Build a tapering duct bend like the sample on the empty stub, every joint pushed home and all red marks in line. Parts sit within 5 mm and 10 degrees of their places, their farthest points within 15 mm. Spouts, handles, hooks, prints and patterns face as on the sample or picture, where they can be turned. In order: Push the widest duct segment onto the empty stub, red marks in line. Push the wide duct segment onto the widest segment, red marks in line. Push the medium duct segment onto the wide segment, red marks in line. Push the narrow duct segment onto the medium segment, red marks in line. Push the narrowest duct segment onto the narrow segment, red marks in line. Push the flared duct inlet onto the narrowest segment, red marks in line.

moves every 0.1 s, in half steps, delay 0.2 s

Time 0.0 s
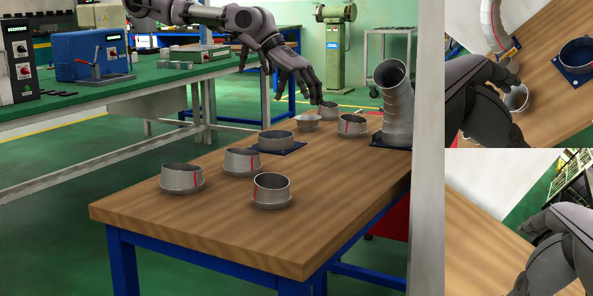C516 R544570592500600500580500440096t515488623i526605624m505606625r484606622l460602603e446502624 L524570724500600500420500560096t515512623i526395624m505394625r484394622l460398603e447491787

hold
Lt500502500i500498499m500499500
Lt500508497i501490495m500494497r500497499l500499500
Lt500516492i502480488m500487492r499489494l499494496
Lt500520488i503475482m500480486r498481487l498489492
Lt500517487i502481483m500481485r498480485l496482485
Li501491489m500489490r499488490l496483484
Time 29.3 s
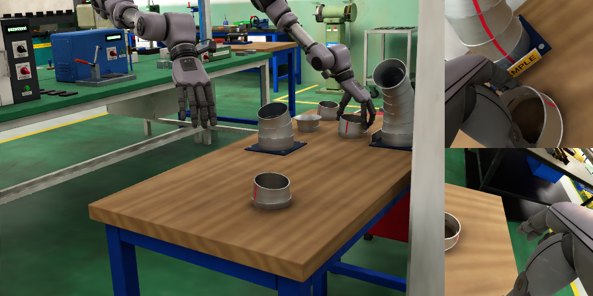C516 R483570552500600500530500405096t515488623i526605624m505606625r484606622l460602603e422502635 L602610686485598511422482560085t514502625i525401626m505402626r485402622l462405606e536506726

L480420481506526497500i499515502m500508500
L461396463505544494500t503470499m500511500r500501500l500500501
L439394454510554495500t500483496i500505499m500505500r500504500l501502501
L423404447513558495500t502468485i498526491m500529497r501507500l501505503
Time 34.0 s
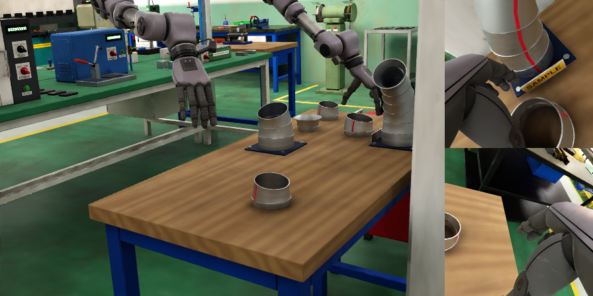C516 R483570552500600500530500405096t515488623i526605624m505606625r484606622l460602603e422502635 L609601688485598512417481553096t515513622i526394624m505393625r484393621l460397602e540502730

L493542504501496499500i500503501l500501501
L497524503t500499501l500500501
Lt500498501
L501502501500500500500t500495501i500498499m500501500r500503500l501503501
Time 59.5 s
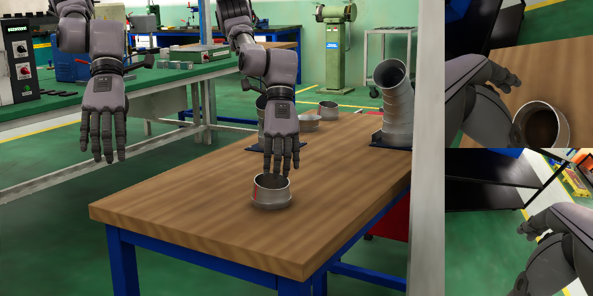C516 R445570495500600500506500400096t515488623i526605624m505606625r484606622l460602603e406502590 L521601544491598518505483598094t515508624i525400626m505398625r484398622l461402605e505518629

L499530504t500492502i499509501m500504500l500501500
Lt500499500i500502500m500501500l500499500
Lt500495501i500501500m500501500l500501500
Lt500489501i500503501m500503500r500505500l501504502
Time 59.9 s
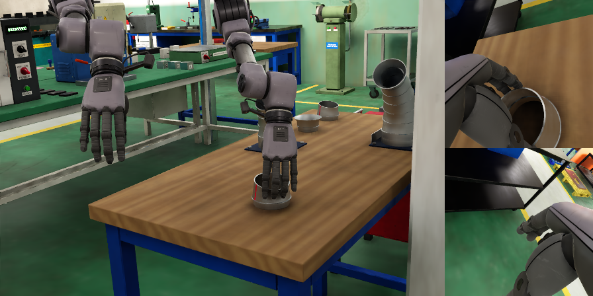C516 R445570495500600500506500400096t515488623i526605624m505606625r484606622l460602603e406502590 L520610545492598517506483598082t515502626i525406626m505404625r485402622l462404606e504518626

Lt500488501i500505501r501506500l501505502
Lt501477500i499511501m500507500
Lt501469498i499515500m500511499
hold
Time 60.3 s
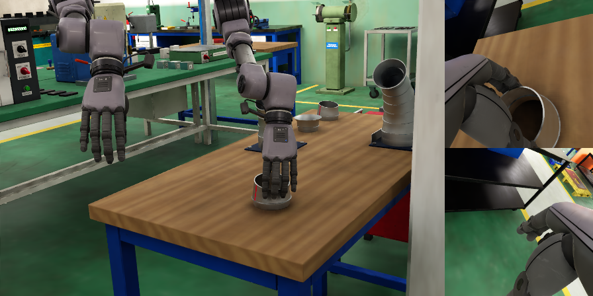C516 R445570495500600500506500400096t515488623i526605624m505606625r484606622l460602603e406502590 L520610545492598517506483598077t515497626i525407627m505404625r485407622l463408608e504518626

Li499516500m500513499r500501500
Li499517501m500514500r500504500
Lt503471498
Lr500505500
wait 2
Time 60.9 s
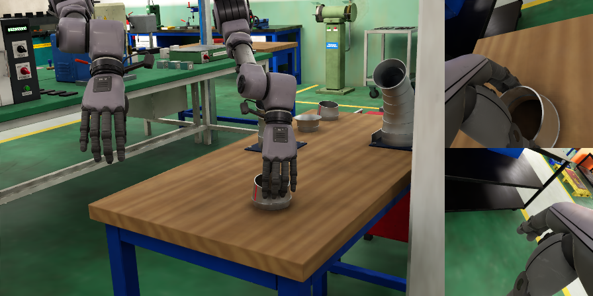C516 R445570495500600500506500400096t515488623i526605624m505606625r484606622l460602603e406502590 L520610545492598517506483598075t515496626i525407626m505404625r485409622l463409608e504518626

hold
L500492500
L500484503500502500500
L503476514501510499500
L505470530505518494500
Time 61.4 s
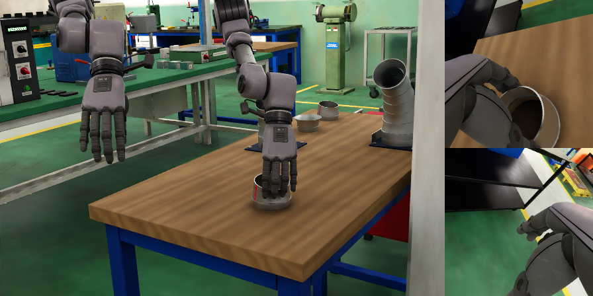C516 R445570495500600500506500400096t515488623i526605624m505606625r484606622l460602603e406502590 L520610546492598517506483598075t515496626i525407626m505405625r485410622l463409608e504518627

L509460561511526491500
L508450587514534491500
L510446609517538491500
L508444614518538492500
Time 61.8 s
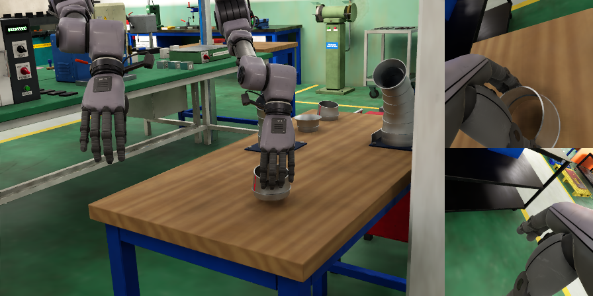C516 R445570495500600500506500400096t515488623i526605624m505606625r484606622l460602603e406502590 L521603554499597523519478596075t515496626i525407626m505405625r485410622l463409608e507519639

L505444614517536494500
L505444617518536495500
L505448620520534497500
L504448619520532497500
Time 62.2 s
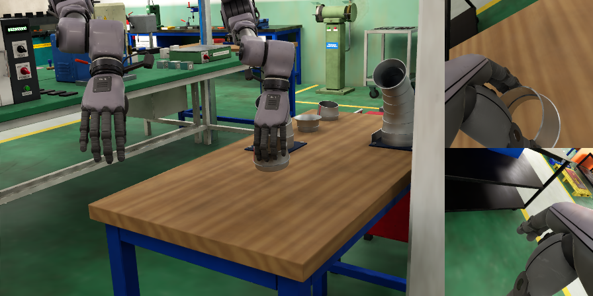C516 R445570495500600500506500400096t515488623i526605624m505606625r484606622l460602603e406502590 L522594575510595531539468586075t515496626i525407626m505405625r485410622l463409608e511518655

L502448620520532497500
L500450620523530496500
L501452619524530498500t501470497i499516500m500513499
L500452620524530498500
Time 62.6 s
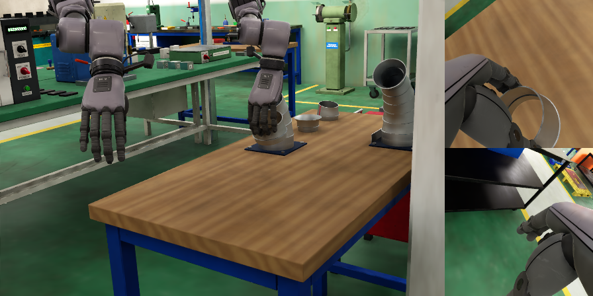C516 R445570495500600500506500400096t515488623i526605624m505606625r484606622l460602603e406502590 L523582603522589540558455568075t515496626i525407626m505405625r485410622l463409608e518509677

L501454624525530499500
L500458620525528499500
L501464619527528501500
L502474612527528501500
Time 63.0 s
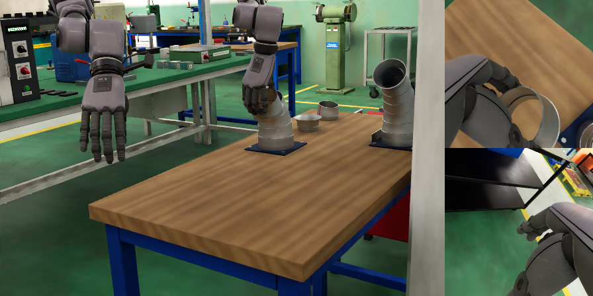C516 R445570495500600500506500400096t515488623i526605624m505606625r484606622l460602603e406502590 L523573628532582548570445546074t515495626i525407626m505404625r485409622l463409608e524498692

L504488589524522501500
L505500559517516502500
L504504531510508501500
L503502511
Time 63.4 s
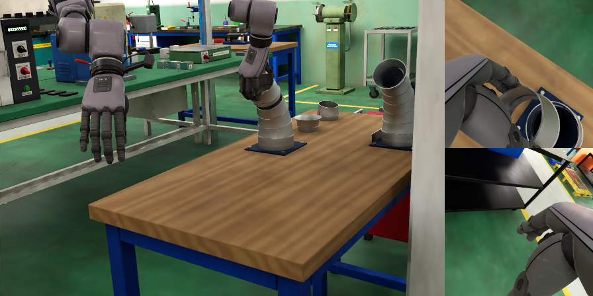C516 R445570495500600500506500400096t515488623i526605624m505606625r484606622l460602603e406502590 L524568649541574554576440524074t514495626i525407626m505404625r485409622l463409608e524491701

hold
hold
hold
hold
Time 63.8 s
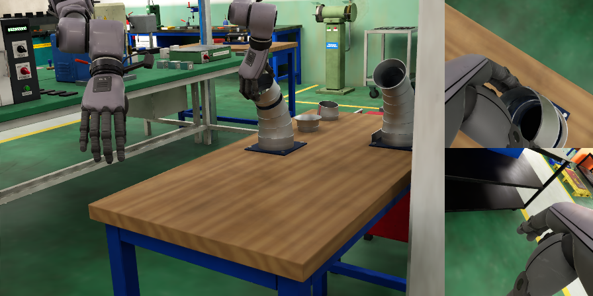C516 R445570495500600500506500400096t515488623i526605624m505606625r484606622l460602603e406502590 L524569651541572555577440521074t514495626i525407626m505404625r485409622l463409608e523491701

Lt503471498
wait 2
L503500503
L506504505500500497500
L506508508
L506514508
L507516510
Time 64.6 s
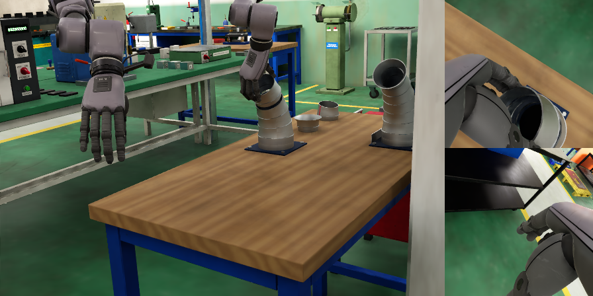C516 R445570495500600500506500400096t515488623i526605624m505606625r484606622l460602603e406502590 L525570652542572555577439521074t514495626i525407626m505404625r485409622l463409608e523490701

L509518511
L509520514t504471498r500504500
L513524518
L515526522t503470498m500512500r499502500
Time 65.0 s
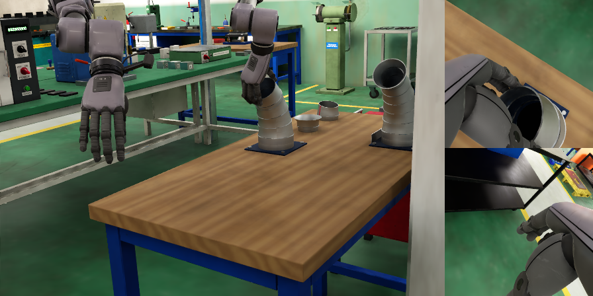C516 R445570495500600500506500400096t515488623i526605624m505606625r484606622l460602603e406502590 L526574654542572555577439521075t515496626i525408626m505405625r485410622l463409608e523490702

L516524524t501469498i499516501r499500500
L513518521
L510514518501500499500t500468498i499515501m500510500r500502500
hold
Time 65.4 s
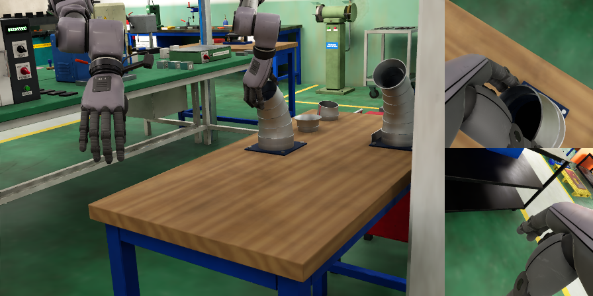C516 R445570494500600500506500400096t515488623i526605624m505606625r484606622l460602603e406502590 L527576655542573555577440522075t516496626i525407626m505405625r485410622l463409608e524489702

hold
L509512514501500499500t500484500i499508501m500505500r500501500
L507510510t501500500i500501500m500501500r500499500
L504506507i500499500m500500501l500499500
L503502503t500500501m500500501r500499500
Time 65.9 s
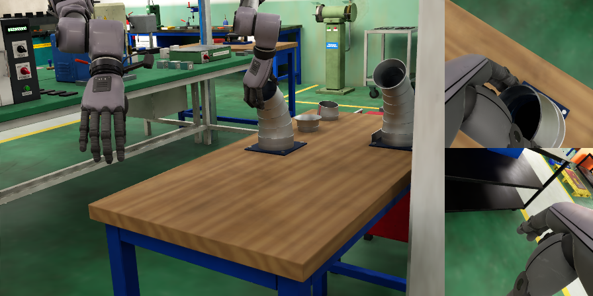C516 R445570495500600500506500400096t515488623i526605624m505606625r484606622l460602603e406502590 L528577655541573554577440522076t516497625i525407626m505405624r485410621l463409608e524489702

L501498499t500500501i500500501r500499500l500499500
L498494496i500500501m500501500r500498500l500499499
L490482485t500503500i500498501m500497500r500495500l499496498
L482468472499500499500t500510498i501492499m500490500r499491500l498493497
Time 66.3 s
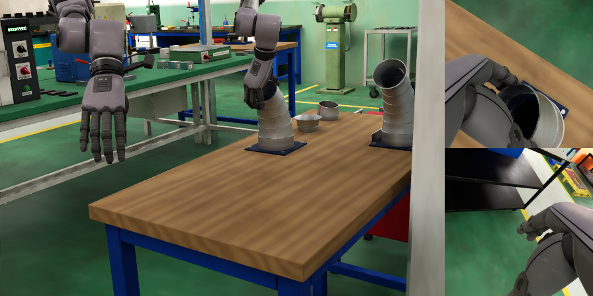C516 R445570495500600500506500400096t515488623i526605624m505606625r484606622l460602603e406502590 L528577656541573555577440522083t516501626i525404626m505402625r485408621l462408608e524490702

L483464457493492496500t500511497i501490497r499490500l499493497
L490472444488482492500t499507498i501494498m500495500l498491496
L512492420478468482500i500497499r499494500
L532514401468454476500m500501500
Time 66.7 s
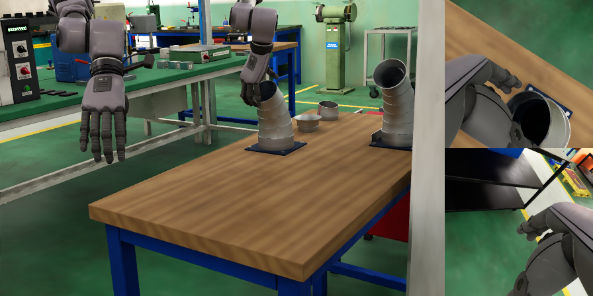C516 R445570495500600500506500400096t515488623i526605624m505606625r484606622l460602603e406502590 L525571649541573554575439526096t516510624i526396625m505393625r484398622l461402605e522492700

L555536401464446471500t500501500r500498500
L566548409464442471500
L571554427467440474500
L570552443470440477500
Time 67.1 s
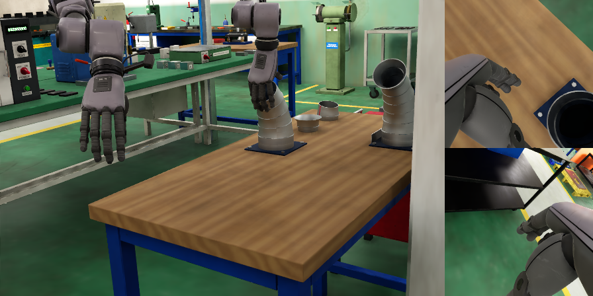C516 R445570495500600500506500400096t515488623i526605624m505606625r484606622l460602603e406502590 L532575630537578551550437560096t515512623i526395624m505394625r484393622l461399604e525497693

L551538469477454484500
L531524485484468488500
L514512497491484492500
hold
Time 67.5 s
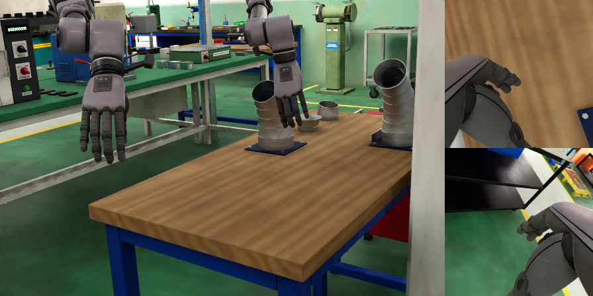C516 R445570495500600500506500400096t515488623i526605624m505606625r484606622l460602603e406502590 L544584620529582549514446583096t515512623i526394624m505394625r484393622l461399604e526499689

L500500500499500499500
L500500500
B499501501
B495504507
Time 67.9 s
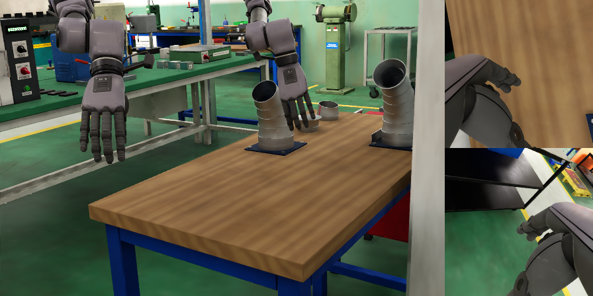C516 R445570495500600500506500400096t515488623i526605624m505606625r484606622l460602603e406502590 L545585619529583548509448585096t515512623i526394624m505394625r484394622l461399604e525499689

B488510519
B480518534
B471525547
B463532558
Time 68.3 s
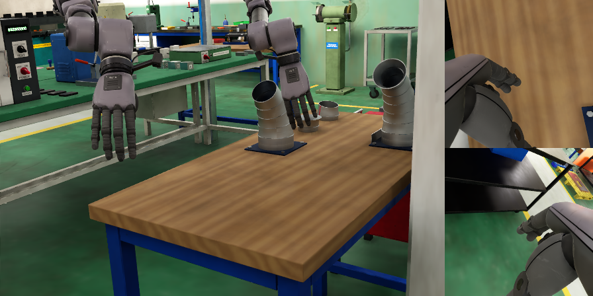C516 R456570500500600500511500401096t515488623i526605624m505606625r484606622l460602603e413502593 L549585629527583549505448585096t515512623i526394624m505394625r484393622l461399604e527499698

L502500504 B457536568
B453539575
B450541579
B449542581
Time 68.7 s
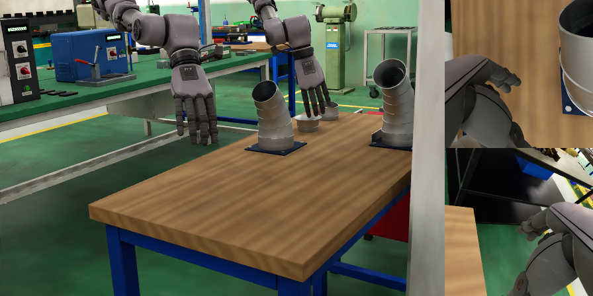C516 R496570524500600500529500404096t515488623i526605624m505606625r484606622l460602603e436502608 L564585668517583553489448584096t515512623i526394624m505394625r484394622l461399604e529499732

B450541579
B453538575
B458534567
B464530558
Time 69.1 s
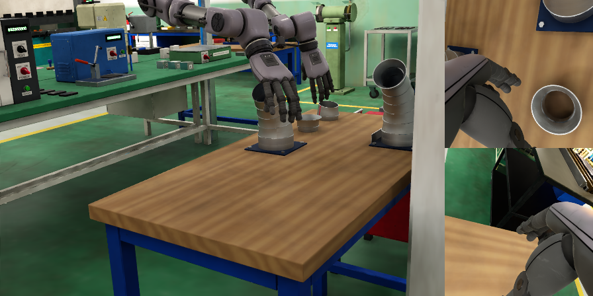C516 R537570563500600500549500413096t515488623i526605624m505606625r484606622l460602603e460502631 L572585719505583556471448580096t515512623i526394624m505394625r484394622l461399604e523499773

B472524546
B480518533
B489510519
hold
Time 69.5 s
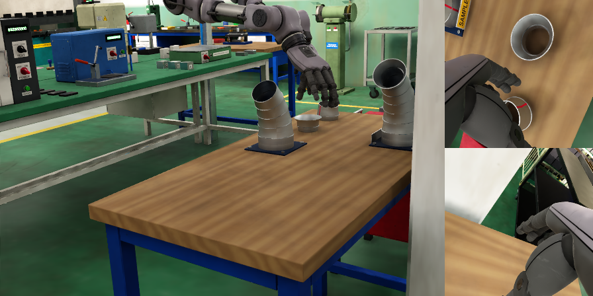C516 R558570591500600500561500421096t515488623i526605624m505606625r484606622l460602603e472502648 L570585750497583556460448575096t515512623i526395624m505394625r484394622l461399604e514499797

hold
hold
hold
hold
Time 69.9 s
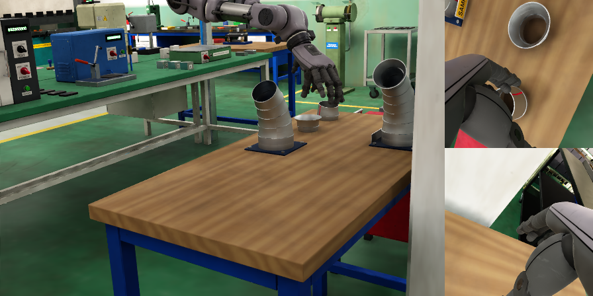C516 R559570593500600500562500422096t515488623i526605624m505606625r484606622l460602603e472502649 L570585752497583556459448575096t515512623i526394624m505394625r484394622l461399604e514499798

hold
L513504495494490495500
L528510491488478489500
L551518487481464482500
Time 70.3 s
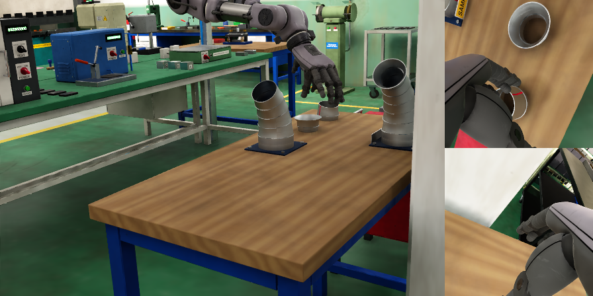C516 R559570593500600500562500422096t515488623i526605624m505606625r484606622l460602603e473502649 L570585752496583555457449574096t515512623i526394624m505394625r484394622l461399604e514499798

L567524484475454477500
L577530485471444475500
L577534488471440478500
L566536494473440482500
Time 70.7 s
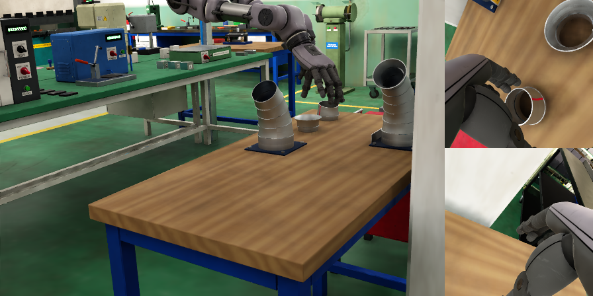C516 R559570593500600500562500422096t515488623i526605624m505606625r484606622l460602603e473502649 L583590749494592540429468563096t515512623i526394624m505394625r484394622l461399604e518501796

L552536500474444487500
L534532505480456492500
L519524506487470493500
L507512504494484497500
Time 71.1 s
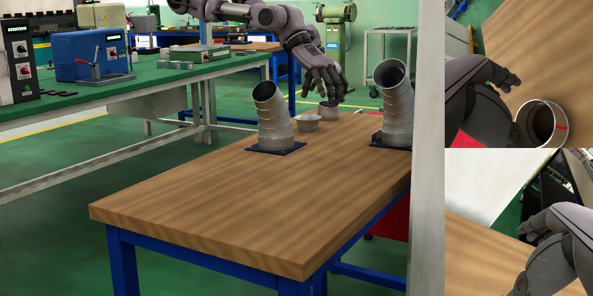C516 R559570593500600500562500422096t515488623i526605624m505606625r484606622l460602603e473502649 L594598748491598520408484535096t515512623i526394624m505394625r484394622l461399604e521505790

hold
hold
hold
hold
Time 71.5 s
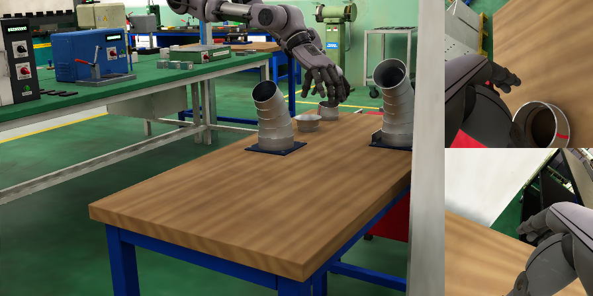C516 R559570593500600500562500422096t515488623i526605624m505606625r484606622l460602603e473502649 L595599748491598517405486529096t515512623i526394624m505394625r484394622l461399604e521506789

hold
L500500497
hold
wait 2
L499524504499500499500t500496501i500502500m500501500r500502500l500502501
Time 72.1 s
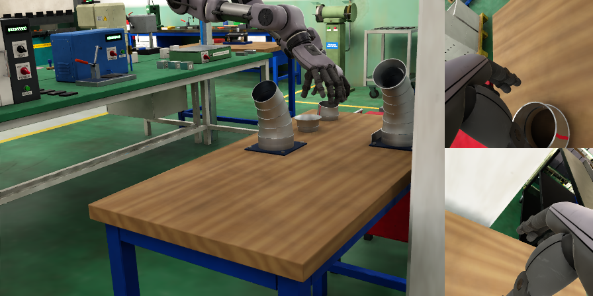C516 R559570593500600500562500422096t515488623i526605624m505606625r484606622l460602603e473502649 L595599748491598517405486529096t515512623i526394624m505394625r484394622l461399604e521506789

L496548507t500493501i499505501m500505500r500505500l501504502
L493558507t500493501i499507500m500508500r501508500l501504502
L495552509501500499500t500494501i499507499m500510500r501509500l501505502
L497530506t500510497m500506501r500505500
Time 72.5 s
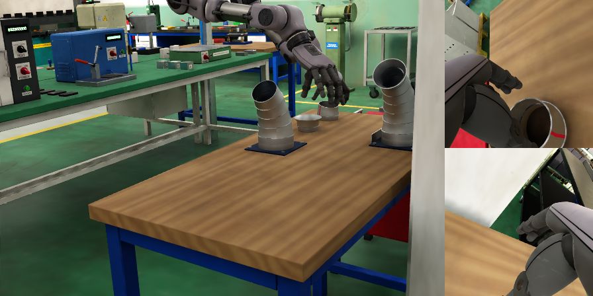C516 R559570593500600500562500422096t515488623i526605624m505606625r484606622l460602603e473502649 L594607749491598516405487529092t515507624i525402627m505399625r484399622l462404606e520509785

L497512503i500501499m500505500r500504500
Li500500501m500502500
Li500500501
Lt500501499i500501500
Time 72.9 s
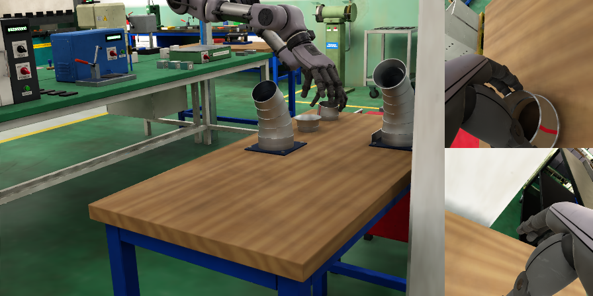C516 R559570593500600500562500422096t515488623i526605624m505606625r484606622l460602603e473502649 L594611750492598517405487529094t515515622i525406625m505406625r485406622l463410609e520510782

Lt500499500
Lt500496502
Lt500493503
Lt500491503
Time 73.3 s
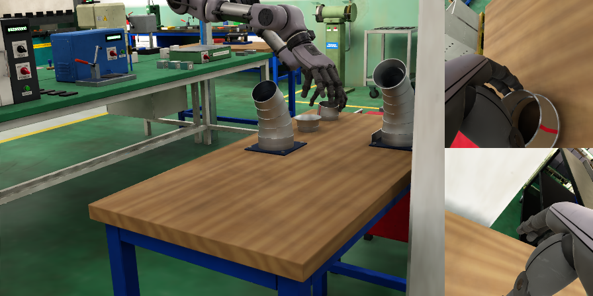C516 R559570593500600500562500422096t515488623i526605624m505606625r484606622l460602603e473502649 L594611750492598517405487529093t515515622i525407625m505406625r485406622l463410609e520510782

Lt500489502
Lt500493501
Lt500496500
Lt500497500i500501500m500502500r500502500l500498499
